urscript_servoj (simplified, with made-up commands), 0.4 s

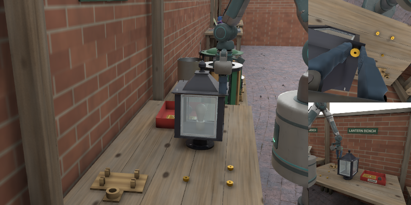R joints 23 23 131 0 26 -29, 395 -156 306, 0 0 -100, -12 99 0, 22. Torso joints 327. Base. Camera 169 1272 684, 34 -90 -29, -94 -35 -1
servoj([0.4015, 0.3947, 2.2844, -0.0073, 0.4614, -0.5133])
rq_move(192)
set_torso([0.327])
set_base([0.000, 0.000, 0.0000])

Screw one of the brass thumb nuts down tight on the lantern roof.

servoj([0.4037, 0.4145, 2.2508, 0.0123, 0.4714, 0.4470])
rq_move(203)
set_base([0.000, 0.000, 0.0002])
